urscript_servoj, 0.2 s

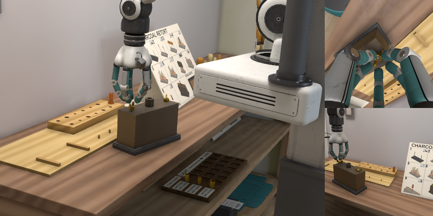R joints -13 22 128 0 30 13, 458 94 163, 1 0 -100, 100 0 1, 25, tips 0 -20 147, 20 -6 147, 12 16 146, -12 16 147, -20 -6 147. Torso joints 745. Base. Camera -531 1188 580, 60 -75 -29, -77 -64 6
servoj([-0.2285, 0.3851, 2.2300, 0.0026, 0.5196, 0.2237])
rq_move(215)
set_thumb([0.000, -0.020, 0.147])
set_index([0.020, -0.006, 0.147])
set_middle([0.012, 0.016, 0.146])
set_ring([-0.012, 0.016, 0.147])
set_little([-0.020, -0.006, 0.147])
set_torso([0.745])
set_base([0.000, 0.000, 0.0000])

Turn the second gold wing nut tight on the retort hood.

servoj([-0.2266, 0.3842, 2.2311, 0.0055, 0.5214, -0.2431])
set_index([0.019, -0.006, 0.147])
set_middle([0.012, 0.017, 0.146])
set_ring([-0.012, 0.017, 0.147])
set_little([-0.019, -0.006, 0.147])
set_base([0.000, 0.000, -0.0003])
